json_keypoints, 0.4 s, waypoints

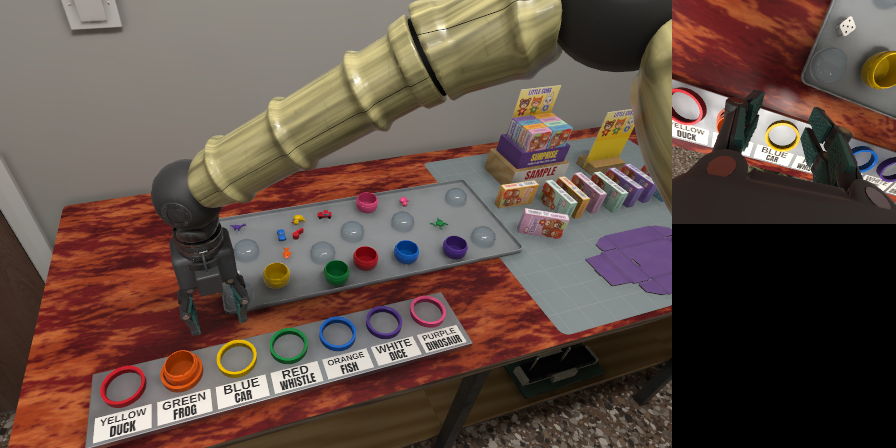R 704 153 77, -1 0 -100, 0 -100 0, 61. Camera 238 147 647, 70 -29 -66, -35 -94 3
{"arm": {"points": [704.7, 153.8, 197.2, 704.0, 193.6, 77.1, 704.2, 113.0, 77.4]}}

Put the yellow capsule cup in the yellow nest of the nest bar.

{"arm": {"points": [795.4, 35.2, 185.9, 794.9, 74.7, 65.6, 795.1, -5.9, 66.1]}}
